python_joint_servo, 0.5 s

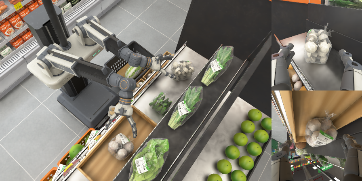R joints -7 112 229 -49 -86 -22, 747 -269 112, 40 -71 -59, 90 41 12, 126, tips 0 -79 143, 12 77 145, -12 77 145. L joints -10 108 116 -56 -64 150, 723 232 94, 70 63 -35, 68 -73 5, 124, tips 0 71 146, 12 -70 147, -12 -70 147. Torso joints 715. Camera 965 -473 1196, -25 36 -90, 77 63 3
right.servo_j([-0.122, 1.953, 0.229, -0.849, -1.499, -0.383])
right.gripper.move(0.126)
right.move_thumb(0.000, -0.079, 0.143)
right.move_index(0.012, 0.077, 0.145)
right.move_middle(-0.012, 0.077, 0.145)
left.servo_j([-0.179, 1.885, 0.116, -0.971, -1.119, 2.618])
left.gripper.move(0.124)
left.move_thumb(0.000, 0.071, 0.146)
left.move_index(0.012, -0.070, 0.147)
left.move_middle(-0.012, -0.070, 0.147)
torso.move(0.715)

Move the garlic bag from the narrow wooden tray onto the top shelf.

right.servo_j([-0.164, 1.898, 0.265, -1.021, -1.571, -0.166])
right.move_thumb(0.000, -0.078, 0.143)
left.servo_j([-0.179, 1.885, 0.116, -0.969, -1.119, 2.616])
